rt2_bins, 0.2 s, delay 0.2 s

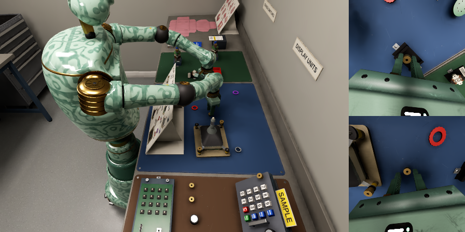R 542 -23 42, 0 0 -100, -4 100 0, 33. L 572 166 58, -1 0 -100, -31 95 0, 21. Base. Camera 215 -793 848, 11 69 -71, 98 -20 -5

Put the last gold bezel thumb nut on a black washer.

0 128 128 122 128 128 128 179 128 128 128 128 128 128 227 128 128 128
